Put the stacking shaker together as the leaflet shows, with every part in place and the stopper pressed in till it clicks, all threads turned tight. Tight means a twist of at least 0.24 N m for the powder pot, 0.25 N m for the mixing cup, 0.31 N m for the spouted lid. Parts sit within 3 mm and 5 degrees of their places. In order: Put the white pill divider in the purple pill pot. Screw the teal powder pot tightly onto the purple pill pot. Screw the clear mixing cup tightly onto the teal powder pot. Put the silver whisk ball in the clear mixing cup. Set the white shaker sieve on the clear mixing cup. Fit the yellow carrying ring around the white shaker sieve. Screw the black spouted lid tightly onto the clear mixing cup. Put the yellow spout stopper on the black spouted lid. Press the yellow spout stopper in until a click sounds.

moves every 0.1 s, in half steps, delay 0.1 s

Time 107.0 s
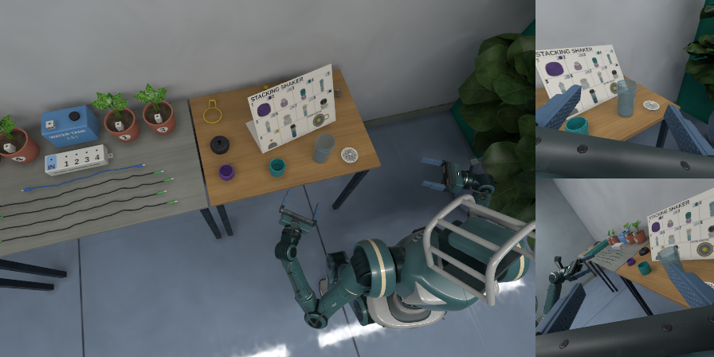C567 R649769371404508526527530592110e726828325 L541782350535507594592518465110e554824247

hold
R501500518501504497500
R502502543501512495500
R503504577501520490500
R504506606501528486500
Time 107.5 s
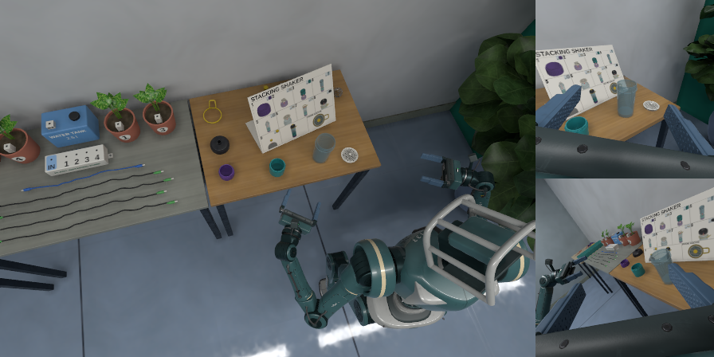C567 R649769378406510532533528590110e726827327 L541782350535507594592518465110e554824247

R508506625500534484500
R511504630500536484500e481468559
R500500500500500500500
hold
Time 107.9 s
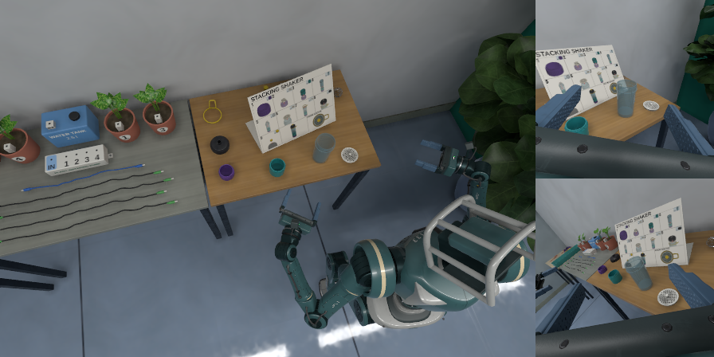C567 R650770392412516544547526585110e726823335 L541782349535507594592518465110e554824247

hold
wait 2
R499502503
Re488506500
Re478510501
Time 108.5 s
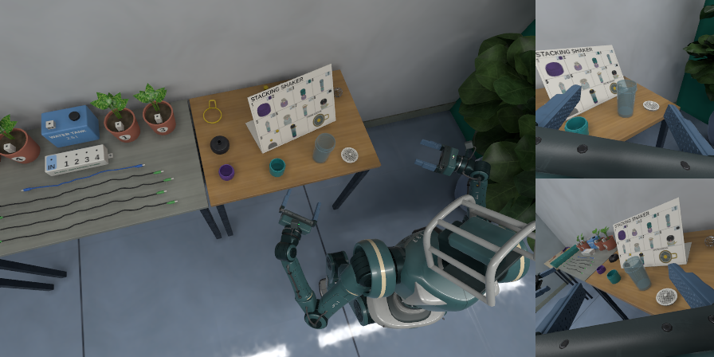C567 R650771393412517544547526584110e726823335 L541782349534507594592518465110e554824247

Re474510499
R501498497
hold
hold
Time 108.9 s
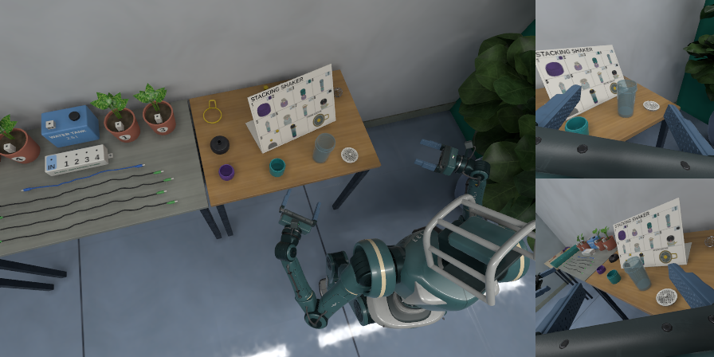C567 R650771393412517544547526584110e722824335 L541782350534507594592518465110e554823248

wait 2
B503500504
B511501513
B520503526
B530505538
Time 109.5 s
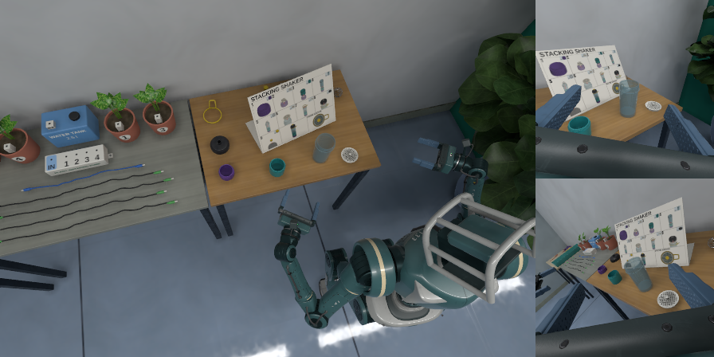C567 R647771396411517542545526586110e721824338 L539782350532507594593518467110e555824248

B539506549
B545507557
B551508564
B555510570
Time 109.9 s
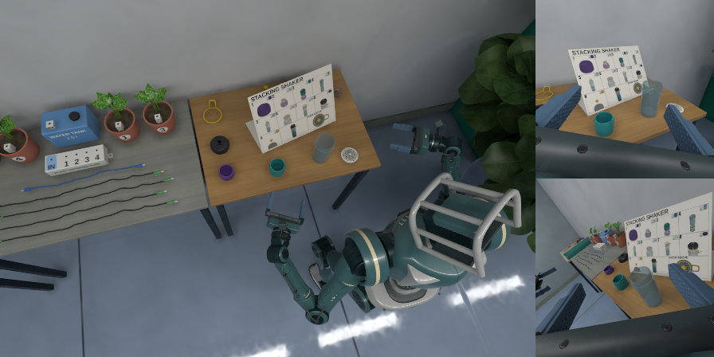C567 R627771410406517530533526591110e707824363 L526782350519507598596518480110e555824251

B559511575
B561511578
B560511577
B559511576
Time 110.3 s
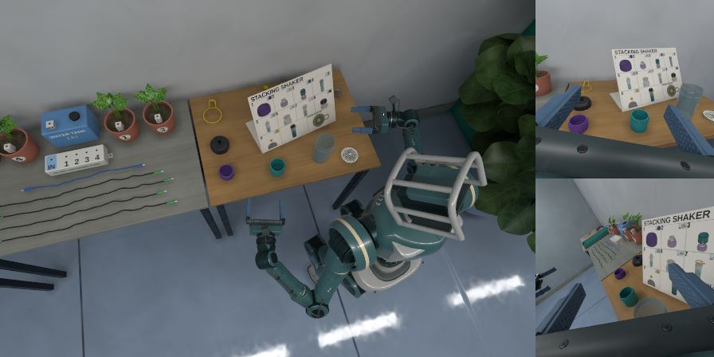C567 R584771428402517505510526596110e677824399 L501782345494507600598518504110e554824256

B556510571
B552509566
B545508558
B538506549
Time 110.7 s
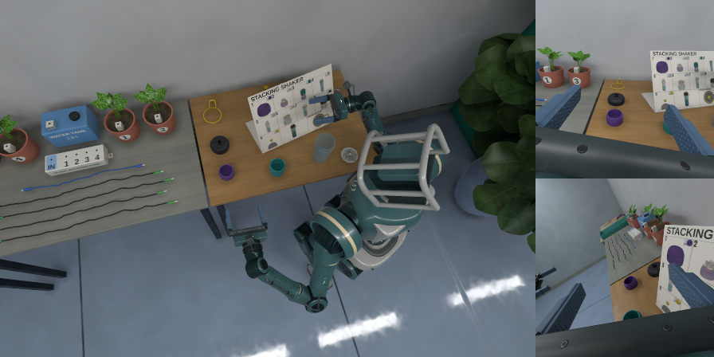C567 R545771436403517484489526596110e642824427 L482782337474507596595518525110e552824261

B530504539
B521503528
B512502515
hold
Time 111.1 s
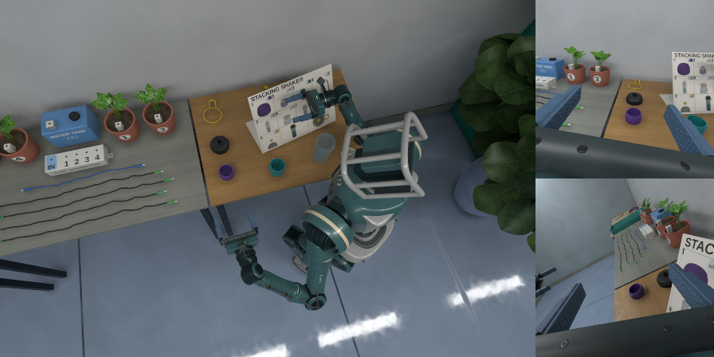C567 R526771436405517474479526594110e619824439 L473782331464507593592518535110e551824263

hold
hold
hold
hold
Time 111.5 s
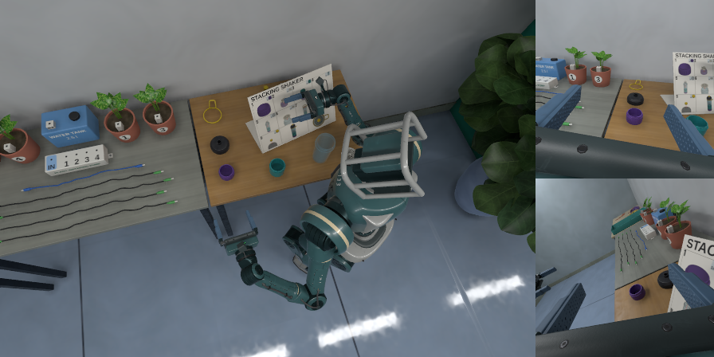C567 R526771435405517474479526594110e618824439 L473782330463507593592518535110e551824263

R523504512502498499460
R547510526502498496460
R574516540504498495460
R590518552504496495460e576500500
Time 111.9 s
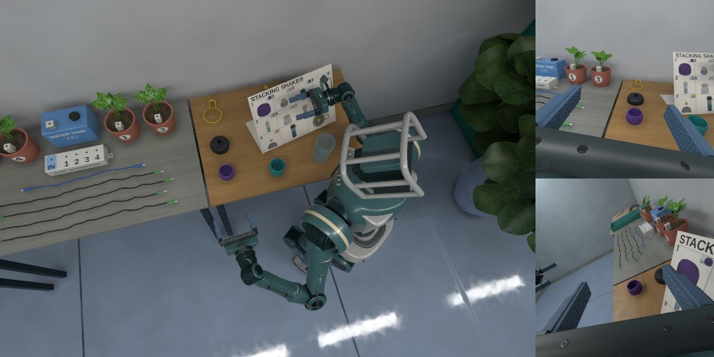C567 R533772439405519473478525594091e623824440 L473782330463507593592518535110e551824263

R600520557506496494460e576498495
R601522559505496493463e570496494
R601522562505496493500e563492493
R601522566508496493500e554490494
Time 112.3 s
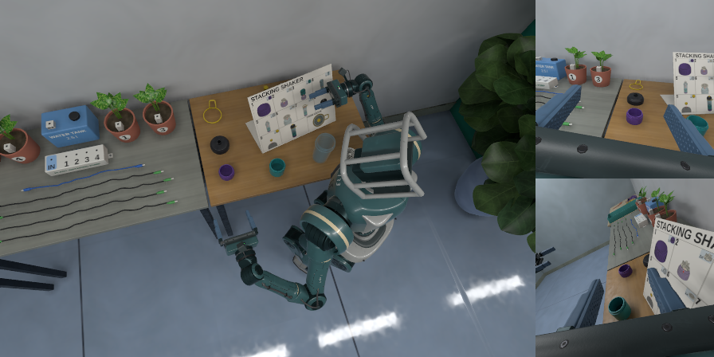C567 R554776451407524471477523595055e639824440 L473782330463507593592518535110e551824263

R598522570508496493500
R597522571507498492500
R593522573507498492500
R592522579508498493500e547470510
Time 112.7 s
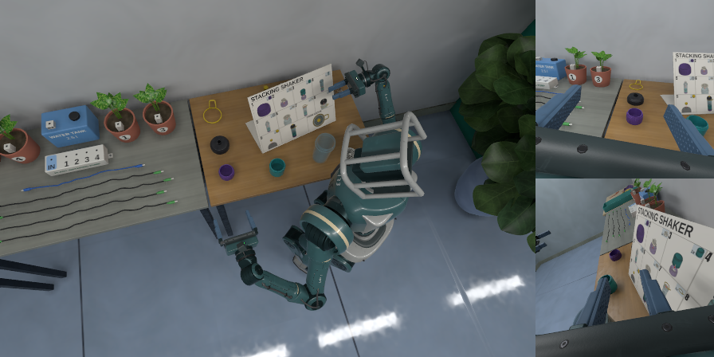C567 R573780464409529471476519595040e650821439 L473782330463507593592518535110e551824263

R586522584508500493500e555460515
R578524591507504492500e564446518
R565526601508508491500e548446523
R553532611510514490500e525454527
